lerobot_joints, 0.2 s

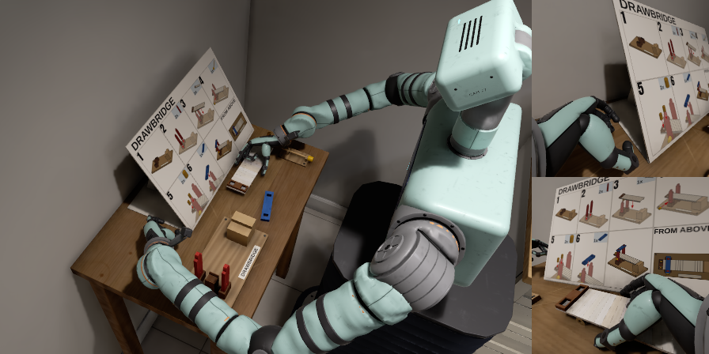R joints 26 49 -48 94 -119 18 -139, 478 -143 818, 0 76 -64, 100 0 0, 49, tips 13 -2 105, 13 81 105, 5 37 62. L joints 32 32 -20 74 96 -56 21, 559 156 860, -12 -73 -68, -99 17 -1, 22, tips 13 -15 91, 13 -63 92, 5 -37 62. Torso joints 290. Base. Camera 169 662 1842, 19 -60 -78, -91 -40 8
{"right_j1.pos": 25.5, "right_j2.pos": 49.4, "right_j3.pos": -48.0, "right_j4.pos": 93.7, "right_j5.pos": -119.2, "right_j6.pos": 18.3, "right_j7.pos": -138.7, "right_grip.pos": 60, "right_thumb_x.pos": 12.8, "right_thumb_y.pos": -2.3, "right_thumb_z.pos": 104.6, "right_index_x.pos": 13.0, "right_index_y.pos": 81.1, "right_index_z.pos": 105.5, "right_middle_x.pos": 5.3, "right_middle_y.pos": 36.9, "right_middle_z.pos": 62.4, "left_j1.pos": 31.6, "left_j2.pos": 32.0, "left_j3.pos": -20.4, "left_j4.pos": 73.6, "left_j5.pos": 96.5, "left_j6.pos": -55.8, "left_j7.pos": 21.4, "left_grip.pos": 28, "left_thumb_x.pos": 13.2, "left_thumb_y.pos": -15.0, "left_thumb_z.pos": 90.9, "left_index_x.pos": 13.5, "left_index_y.pos": -63.5, "left_index_z.pos": 91.7, "left_middle_x.pos": 5.0, "left_middle_y.pos": -36.6, "left_middle_z.pos": 62.1, "t1.pos": 290.0, "forward.pos": 0.0, "left.pos": 0.0, "turn_left.pos": 0.0}

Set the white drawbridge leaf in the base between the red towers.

{"right_j1.pos": 25.5, "right_j2.pos": 49.4, "right_j3.pos": -47.9, "right_j4.pos": 93.7, "right_j5.pos": -119.2, "right_j6.pos": 18.3, "right_j7.pos": -138.7, "right_grip.pos": 51, "right_thumb_x.pos": 12.9, "right_thumb_y.pos": 3.4, "right_thumb_z.pos": 104.7, "right_index_x.pos": 13.1, "right_index_y.pos": 74.7, "right_index_z.pos": 105.5, "right_middle_x.pos": 5.3, "right_middle_y.pos": 36.8, "right_middle_z.pos": 62.7, "left_j1.pos": 31.6, "left_j2.pos": 32.0, "left_j3.pos": -20.5, "left_j4.pos": 73.5, "left_j5.pos": 96.5, "left_j6.pos": -55.8, "left_j7.pos": 21.4, "left_grip.pos": 28, "left_thumb_x.pos": 13.2, "left_thumb_y.pos": -15.1, "left_thumb_z.pos": 90.9, "left_index_x.pos": 13.6, "left_index_y.pos": -63.7, "left_index_z.pos": 90.9, "left_middle_x.pos": 5.0, "left_middle_y.pos": -36.7, "left_middle_z.pos": 61.6, "t1.pos": 290.0, "forward.pos": -0.1, "left.pos": 0.1, "turn_left.pos": 0.0}
